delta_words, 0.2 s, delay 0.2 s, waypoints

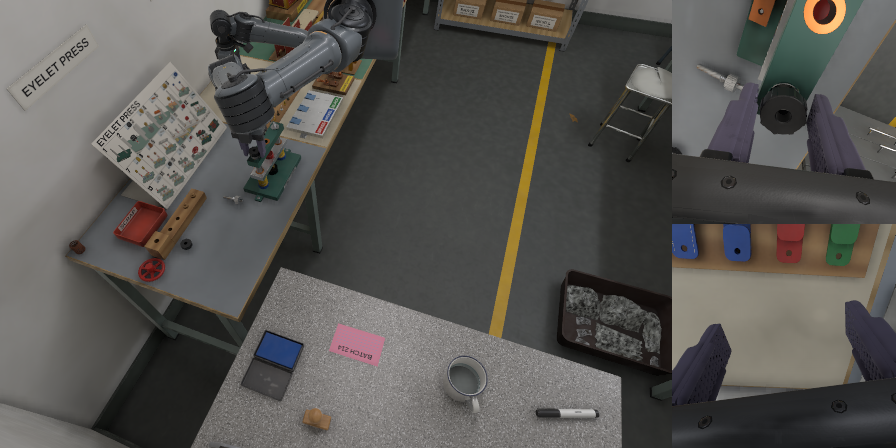R -423 984 1368, 0 100 0, -12 0 -99, 94. L -286 931 913, -1 100 1, 99 1 -14, 42. Base. Camera 1919, -3 83 56, 100 4 0

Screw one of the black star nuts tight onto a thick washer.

R up 1 L right 0 ccw 50 tipright 1 B500500500
